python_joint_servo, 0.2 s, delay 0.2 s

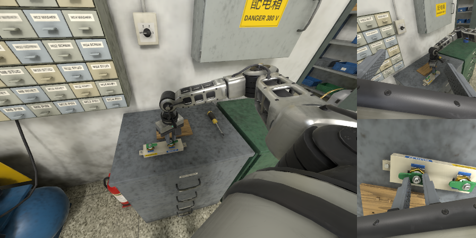R joints 87 54 -104 106 -97 74 -126, 423 -243 63, 0 0 -100, 2 100 0, 22. L joints 39 55 27 117 -55 81 -32, 331 255 512, 38 -92 -7, -87 -33 -37, 110. Torso joints 465. Base. Head -37 40. Camera 108 -51 498, 61 -46 -64, -60 -80 0
right.servo_j([1.515, 0.944, -1.824, 1.844, -1.687, 1.290, -2.197])
right.gripper.move(0.022)
left.servo_j([0.675, 0.956, 0.464, 2.043, -0.955, 1.409, -0.561])
left.gripper.move(0.110)
torso.move(0.465)
base.move(0.000, 0.000, 0.000)
head.move(-0.645, 0.698)

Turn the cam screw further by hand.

right.servo_j([1.514, 0.944, -1.822, 1.844, -1.687, 1.291, -2.178])
right.gripper.move(0.000)
